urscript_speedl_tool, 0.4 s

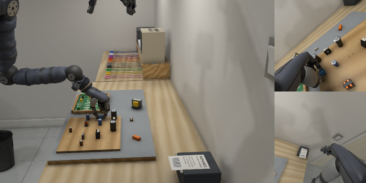R -72 57 813, 0 100 0, 96 0 -27, 96, tips 15 -12 123, 21 106 124, 4 106 125, -13 107 122, -28 104 102. L -171 541 1195, 0 100 0, -100 0 -5, 5, tips 15 -32 125, 15 -60 126, 6 -44 74, -10 -40 66, -21 -39 59. Camera 585, -1 34 94, 100 2 0

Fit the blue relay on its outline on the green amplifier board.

speedl(in_tool([0.000, 0.000, 0.000, 0.00, 0.00, 0.00]), a=5) # right
rq_move(0) # right
set_thumb([0.000, 0.000, 0.000]) # right
set_index([0.000, 0.000, 0.000]) # right
set_middle([0.000, 0.000, 0.000]) # right
set_ring([0.000, 0.000, 0.000]) # right
set_little([0.000, 0.000, 0.000]) # right
speedl(in_tool([-0.047, 0.029, -0.126, 0.00, 0.00, 0.00]), a=5) # left
rq_move(255) # left
set_thumb([0.001, -0.008, -0.002]) # left
set_index([0.001, 0.004, -0.001]) # left
set_middle([0.000, 0.000, -0.011]) # left
set_ring([0.000, 0.000, -0.011]) # left
set_little([0.002, 0.000, -0.006]) # left
